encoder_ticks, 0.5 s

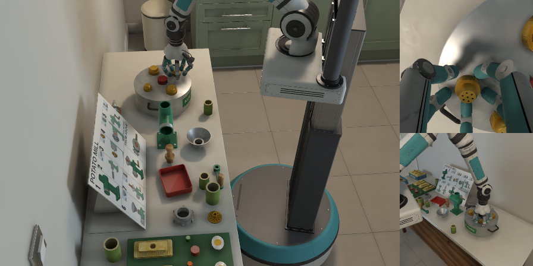R joints 12 43 112 0 26 -9, 530 -97 115, 0 0 -100, 100 -6 0, 45, tips 0 -30 146, 29 -9 146, 18 25 147, -18 25 146, -29 -9 147. Torso joints 835. Base. Camera 154 1493 1380, 12 -70 -71, -98 -18 1
2182,2535,3318,2052,2340,1948,45,0,-30,146,29,-9,146,18,25,147,-18,25,146,-29,-9,147,835,0,0,2048

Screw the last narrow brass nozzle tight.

2183,2534,3321,2055,2333,1884,46,0,-30,146,29,-9,146,19,25,147,-18,25,146,-29,-9,147,835,0,0,2048
